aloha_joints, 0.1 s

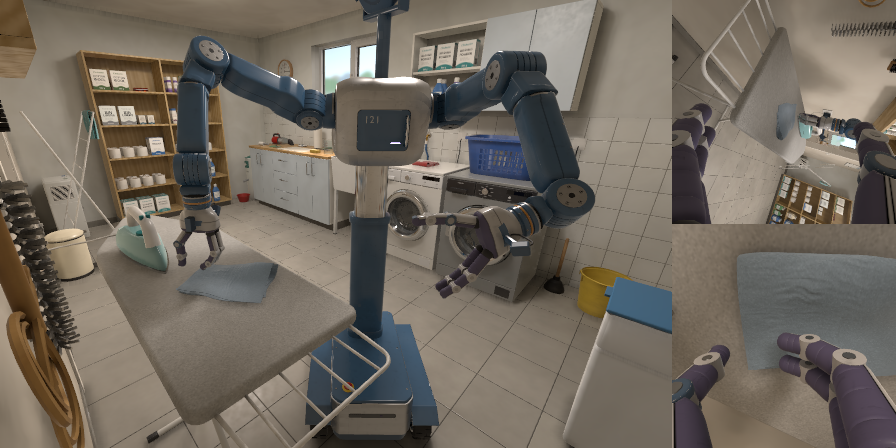R joints 135 53 100 -66 -39 -67, 465 -468 940, 0 -3 -100, 13 99 -3, 46, tips 0 -61 146, 12 2 143, -12 2 143. L joints 109 3 67 73 -71 43, 650 37 1053, 5 -91 -40, 1 -40 92, 126, tips 0 76 146, 12 -74 147, -12 -74 147. Torso joints 838. Camera 1152 -136 1296, -94 -1 -34, -1 100 0
[1.902, 0.054, 1.176, 1.282, -1.246, 0.745, 1.00, 0.000, 0.076, 0.146, 0.012, -0.074, 0.147, -0.012, -0.074, 0.147, 2.363, 0.922, 1.750, -1.148, -0.686, -1.167, 0.36, 0.000, -0.061, 0.146, 0.012, 0.002, 0.143, -0.012, 0.002, 0.143, 0.838]

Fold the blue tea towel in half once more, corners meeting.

[1.903, 0.054, 1.178, 1.283, -1.245, 0.744, 1.00, 0.000, 0.075, 0.145, 0.012, -0.073, 0.147, -0.012, -0.073, 0.147, 2.506, 1.076, 1.849, -1.224, -0.791, -1.179, 0.36, 0.000, -0.061, 0.146, 0.012, 0.003, 0.143, -0.012, 0.002, 0.143, 0.838]
